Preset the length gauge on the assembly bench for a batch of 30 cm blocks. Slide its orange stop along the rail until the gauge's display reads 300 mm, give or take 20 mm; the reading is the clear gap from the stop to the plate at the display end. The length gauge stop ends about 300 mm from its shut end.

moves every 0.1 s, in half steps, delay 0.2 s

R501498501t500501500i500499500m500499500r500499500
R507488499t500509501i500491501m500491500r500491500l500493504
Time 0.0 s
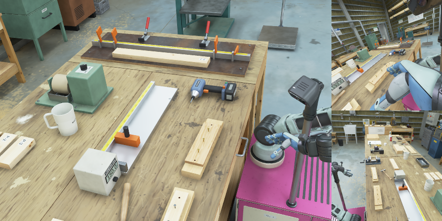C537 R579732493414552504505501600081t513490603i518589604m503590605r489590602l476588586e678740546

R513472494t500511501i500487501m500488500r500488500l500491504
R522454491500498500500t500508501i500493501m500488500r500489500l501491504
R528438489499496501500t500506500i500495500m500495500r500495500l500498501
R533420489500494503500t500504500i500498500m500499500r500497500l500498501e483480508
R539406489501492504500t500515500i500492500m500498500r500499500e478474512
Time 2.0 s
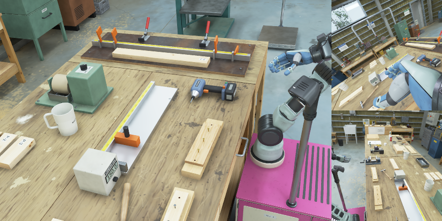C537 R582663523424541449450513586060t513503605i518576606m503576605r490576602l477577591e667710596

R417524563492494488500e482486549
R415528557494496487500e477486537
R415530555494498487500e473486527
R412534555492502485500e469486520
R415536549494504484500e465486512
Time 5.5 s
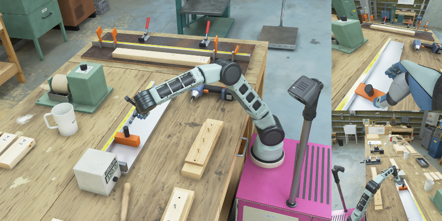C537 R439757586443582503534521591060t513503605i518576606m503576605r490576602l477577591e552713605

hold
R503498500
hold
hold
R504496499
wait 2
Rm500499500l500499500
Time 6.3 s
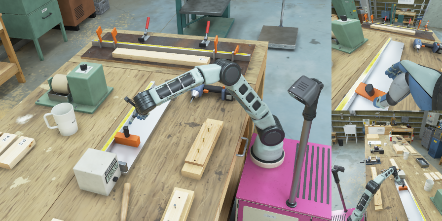C537 R439757586443582503534521592060t513503605i518576606m503576605r490576602l477577591e552713605

R497504503t500504500i500496500m500495500r500495500l500492501
R490512504
R483522505t500504500m500495500r500495500l500493500
R477530504t500504500i500496500m500495500r500495500l500495500
R476534506t500504500i500496500m500495500r500495500l500495500
R476534506t500504500i500496500m500495500r500495500l500494500
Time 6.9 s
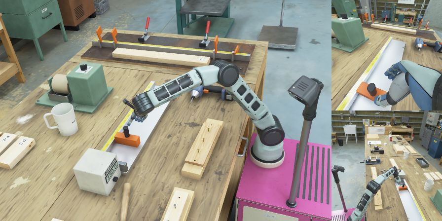C537 R435763587443582503534521591050t513507605i518571606m503569605r490570602l477568592e548715605

R477534504500498500500t500504500i500496500m500495500r500495500l500495500
R480528502t500504500i500495500m500495500r500495500l500495500
R484522501t500504500i500495500m500495500r500495500l500495500
R487516501t500505500i500494500m500495500r500495500l500495500
R491512502t500505500i500494500m500495500r500495500l500495500
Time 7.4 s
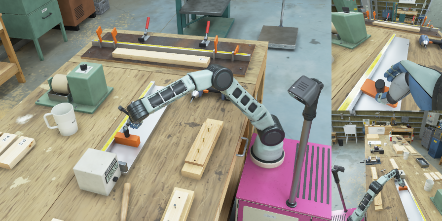C537 R428772587443582502534521592037t513513605i518564606m503562605r490563602l476560592e542720604

R494510503t500505500i500494500m500495500r500495500l500495500
R497504500t500505500i500494500m500495500r500495500l501495500
R499502499t500505500i500494500m500500499r500495500l501495500
Rt500505500i500493500m500501500r500495500l500495500
Rt500505499i500496499m500498499r500495500l500499500
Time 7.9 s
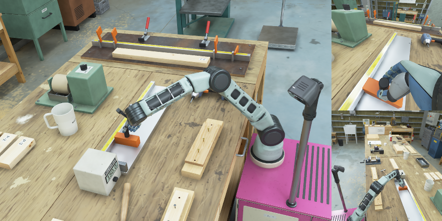C537 R426774588443582502534521592024t513520605i518556606m503557605r490555602l477552592e540721604

Rt501516496i500491497m500493499r500496500
Rt502526490i499485494m500491497
Rt502522492i499487495m500493498
Rt502520493i499488496
hold
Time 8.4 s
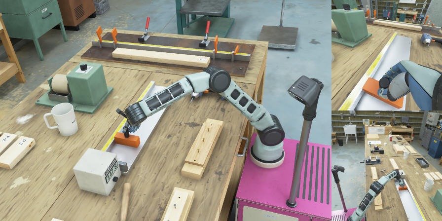C537 R426774588443582502534521592020t513523604i518554605m503556605r490549602l477551592e540721604

hold
R507498510
R510498520
R516496536t501522493
R523496549t502524491i499487495m501493498
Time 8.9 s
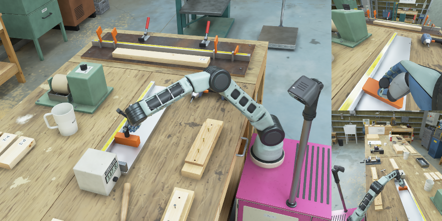C537 R427774590443582502534521592020t513522604i518554605m503556605r490549602l477551592e541720605

R528496564t502527489i499485494m501492497
R529496571t502528488
R531496577e538474536
R533496575e538476536
R529496568
